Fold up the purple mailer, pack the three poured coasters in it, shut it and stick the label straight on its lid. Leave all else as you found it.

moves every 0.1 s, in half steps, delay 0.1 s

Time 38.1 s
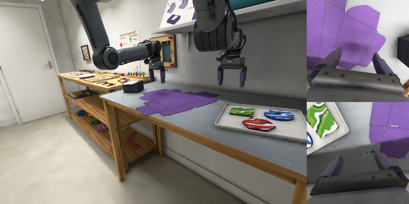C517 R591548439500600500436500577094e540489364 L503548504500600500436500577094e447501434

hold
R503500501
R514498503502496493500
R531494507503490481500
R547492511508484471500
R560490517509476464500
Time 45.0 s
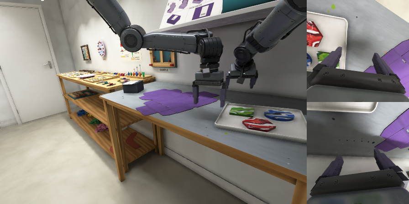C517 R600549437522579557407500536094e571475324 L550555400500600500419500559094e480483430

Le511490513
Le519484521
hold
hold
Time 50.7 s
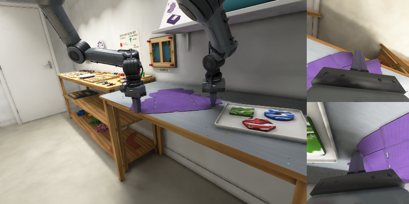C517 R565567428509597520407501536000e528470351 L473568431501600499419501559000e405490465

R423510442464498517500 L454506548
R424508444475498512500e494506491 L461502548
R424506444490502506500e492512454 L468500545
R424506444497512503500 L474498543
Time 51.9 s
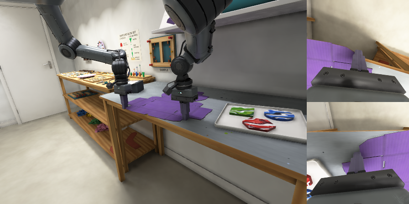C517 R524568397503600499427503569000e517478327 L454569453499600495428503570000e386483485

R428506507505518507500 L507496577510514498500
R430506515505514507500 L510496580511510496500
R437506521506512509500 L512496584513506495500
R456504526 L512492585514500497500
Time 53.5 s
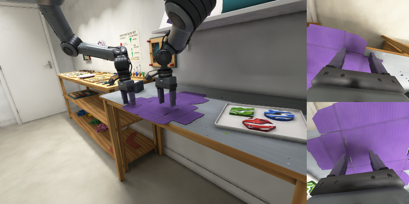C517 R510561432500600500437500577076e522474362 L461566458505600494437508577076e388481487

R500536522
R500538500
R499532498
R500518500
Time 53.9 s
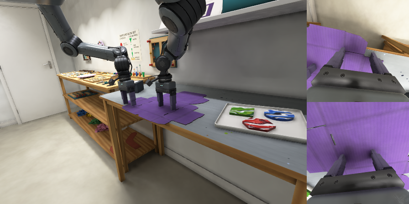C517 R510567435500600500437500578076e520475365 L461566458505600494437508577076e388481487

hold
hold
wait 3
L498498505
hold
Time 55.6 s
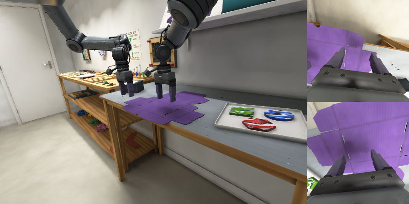C517 R510555428501600501437500577076e526471358 L459553458502600498437503578076e393475494

R487502406e526480423 L490508495e507492508
R490500409 Le504494505
R490502414
R491502428
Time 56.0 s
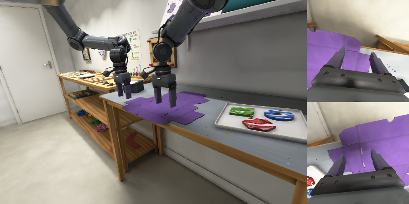C517 R507554406500600500437500578076e533465337 L456554457500600500437501578076e395473496

R493502449
R497500471
R499500487 L498500501
hold
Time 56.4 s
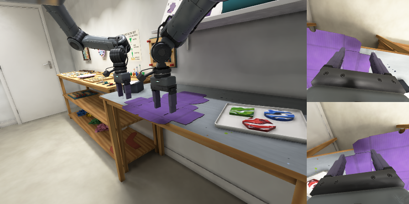C517 R505555396500600500437500577076e533464331 L456555457500600500437501578076e395473496

hold
hold
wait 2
L501502497
L503502497
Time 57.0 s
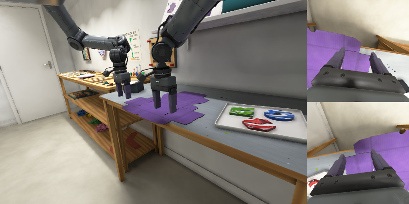C517 R506555396500600500437500577076e533464330 L456555457500600500437501578076e394473496

hold
hold
hold
R501506497500500500460 L497504503500500500460
R504510494500500500460 L495510504500500500460e500492506
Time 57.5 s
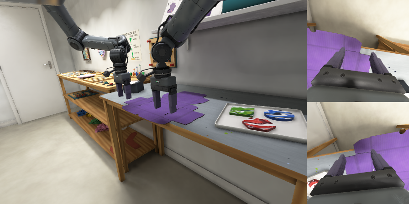C517 R506555396500600500437500577076e533464330 L456555457500600500437501578076e394473496

R506516489500500500460 L493516505501500502460e502490510
R508518488 L495518509e499492509
R508518488500500500460 L493520509500500500460e491496506
R507520491500500500460 L493520509500500500460e488498503
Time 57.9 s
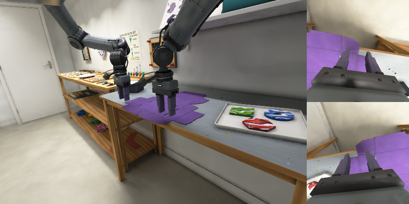C517 R507558394500600500437500577041e532464328 L455558458500600500437500578040e395472497

R509520490500500500464 L492520507500500500464e487500501
R508520488 L493520509e488500503
R509520490 L491520510
R507518491 L491518510
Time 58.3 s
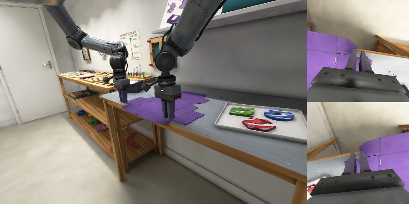C517 R509563391500600500437500577008e532464326 L453563460500600500437500578007e392472498

R507516491 L494514507
R504514494 L495514504
R503518497 L497518503
R499522503 L500522500
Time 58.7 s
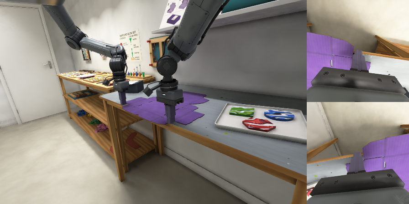C517 R510567390500600500437500577000e531464325 L451567462500600500437500578000e390472498

R492514507 L508514493
R491506514 L513506489
R492506524 L516506496
R496506534 L519506505
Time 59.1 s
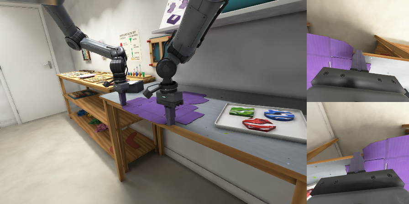C517 R510568390501600499437502577000e530465326 L452568462499600501437498578000e391473497

R502506542 L521506520
R508506546 L524506527
R512504536 L520504535
R517498521 L515500537
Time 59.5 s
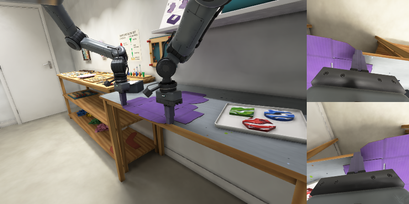C517 R510568393500600498437502577000e530467330 L452568462498600498438500578000e392472497

R516480513 L509480533
R506460509502500499540 L504462511501498497540
R495462532500500500540 L510470483497500497540
R493478569500500500540e502506566 L521488472494500496540
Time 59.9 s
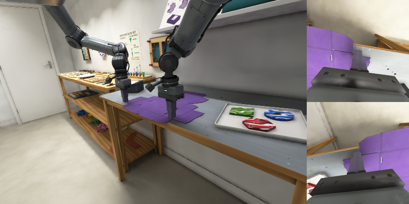C517 R512563397500600500437500577000e532465330 L454563466500600499437501577000e391471499

R491488592500500500540e497512585 L528500472493500494540
R494492593500500500540e491512587 L525510471493500494540
R494496588500500500540 L518516474494500496540
R498498589500500500530 L513516484497500497540
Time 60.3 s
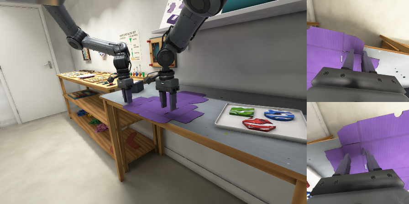C517 R510560416500600500437500578054e531468346 L460564460504600494437507577032e393472497

R498504589 L508510493499500496537
R499512580 L503504497499500498500
R498526550
R501536519
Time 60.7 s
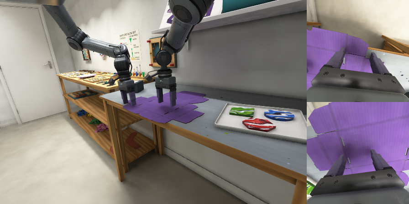C517 R510562434500600500437500578076e526469364 L461565458505600493437509577076e394473496

R501538502
R500532500
R500518500
L498502501
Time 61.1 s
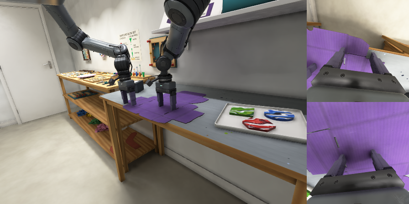C517 R510567435500600500437500578076e523470367 L461565458506600493437509577076e394473496

hold
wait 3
L499498503
L498498505
hold
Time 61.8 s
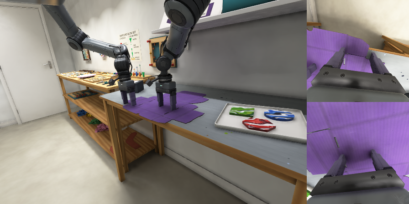C517 R510567435500600500437500578076e523470367 L461566458505600493437509577076e394473496

hold
hold
L492498490
L487500484
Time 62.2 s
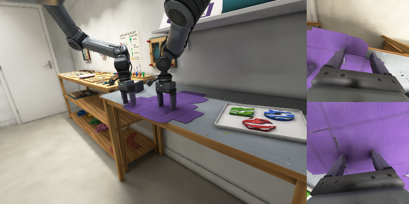C517 R510567435500600500437500578076e523470367 L461566458506600493437509577076e393473496

L490508485
L501512491
L507510491
L509502490e516502496
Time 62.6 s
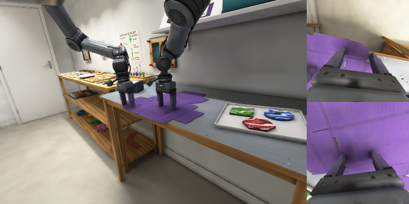C517 R510567435500600500437500578076e523470367 L460567455505600494437508577077e394475495

L510502487
L506498493
L505486496494500496500
L504474494491500493500
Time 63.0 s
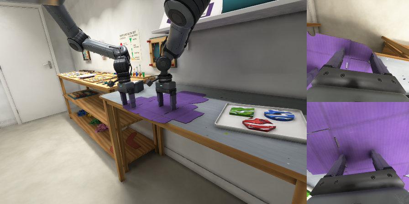C517 R510567435500600500437500578076e523470367 L461567454505600494437508577077e395474495

L507462491484500487500
L512456487478500483500
L516450481477500479500
L523448472474500478500
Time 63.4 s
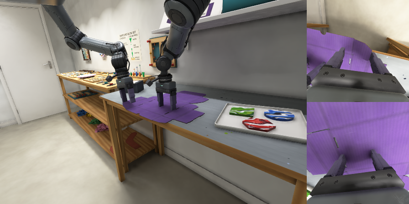C517 R511567435500600500437500577076e524470367 L462559453514597482438522575077e386471499

L531454464472502479500
L534462461474500478500
L534478461480500482500
L531494460487500488500e510510492
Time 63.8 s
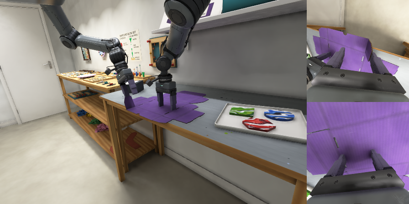C517 R511567435500600500437500577076e523470367 L468550445528589465443545569076e382471499

L530508462493500494500e523516487
L526520468
L519534473503500503500
L515544479509500507500
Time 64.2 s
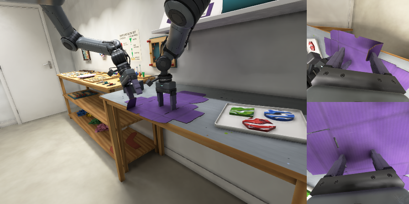C517 R511567435500600500437500577076e523470367 L475552437531587461445550567076e388475495

L511546485513500512500
L506538493516500513500
L491498510512500508500
L477460528
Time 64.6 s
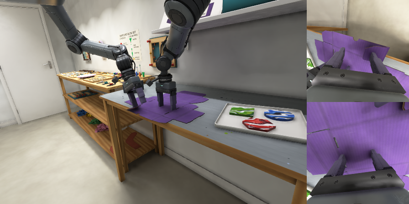C517 R511567435500600500437500577076e523470367 L477560434525592469442540571076e395478490

L460458550507500506500
L457474560511500511500
L483488578511500511500e505470530
L518496594510500509500
